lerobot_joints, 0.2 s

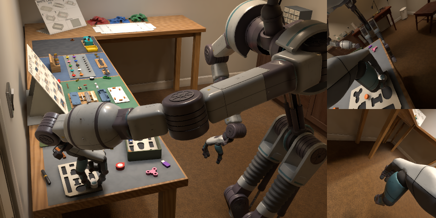R joints 11 63 -86 110 -23 -82 160, 74 -415 515, 0 -1 -100, 50 -86 1, 60, tips 21 18 153, 30 98 155, 6 98 154. L joints 100 16 -99 50 114 -102 -138, 766 107 880, 1 1 -100, 99 14 1, 9, tips 22 -38 153, 23 -79 155, 9 -56 79. Torso joints 501. Base. Camera 806 1131 1676, -24 -86 -45, -97 26 2
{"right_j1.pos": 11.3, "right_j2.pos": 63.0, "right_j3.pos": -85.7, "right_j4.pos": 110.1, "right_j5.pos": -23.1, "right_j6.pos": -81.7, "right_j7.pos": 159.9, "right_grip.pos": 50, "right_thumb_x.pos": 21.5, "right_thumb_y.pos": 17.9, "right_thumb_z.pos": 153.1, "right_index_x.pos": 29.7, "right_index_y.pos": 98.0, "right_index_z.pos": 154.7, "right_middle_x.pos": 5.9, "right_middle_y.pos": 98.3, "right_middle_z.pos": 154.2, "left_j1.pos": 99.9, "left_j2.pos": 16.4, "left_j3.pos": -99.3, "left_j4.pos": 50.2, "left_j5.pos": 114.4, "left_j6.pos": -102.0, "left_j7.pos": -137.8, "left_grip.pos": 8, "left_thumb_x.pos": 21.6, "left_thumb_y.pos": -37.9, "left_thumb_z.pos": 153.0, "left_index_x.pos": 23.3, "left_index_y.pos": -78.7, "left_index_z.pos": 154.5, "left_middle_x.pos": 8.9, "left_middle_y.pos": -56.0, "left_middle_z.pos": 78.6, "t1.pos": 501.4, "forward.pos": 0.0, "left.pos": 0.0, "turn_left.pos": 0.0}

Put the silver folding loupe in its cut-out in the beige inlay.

{"right_j1.pos": 11.3, "right_j2.pos": 63.0, "right_j3.pos": -85.7, "right_j4.pos": 110.1, "right_j5.pos": -23.1, "right_j6.pos": -81.7, "right_j7.pos": 159.9, "right_grip.pos": 50, "right_thumb_x.pos": 22.1, "right_thumb_y.pos": 17.6, "right_thumb_z.pos": 153.1, "right_index_x.pos": 29.7, "right_index_y.pos": 98.1, "right_index_z.pos": 154.7, "right_middle_x.pos": 5.9, "right_middle_y.pos": 98.4, "right_middle_z.pos": 154.3, "left_j1.pos": 99.9, "left_j2.pos": 16.4, "left_j3.pos": -99.3, "left_j4.pos": 50.2, "left_j5.pos": 114.4, "left_j6.pos": -102.0, "left_j7.pos": -137.8, "left_grip.pos": 0, "left_thumb_x.pos": 23.3, "left_thumb_y.pos": -47.1, "left_thumb_z.pos": 150.9, "left_index_x.pos": 24.4, "left_index_y.pos": -69.0, "left_index_z.pos": 151.7, "left_middle_x.pos": 8.9, "left_middle_y.pos": -56.2, "left_middle_z.pos": 78.6, "t1.pos": 501.3, "forward.pos": 0.0, "left.pos": -0.2, "turn_left.pos": 0.0}
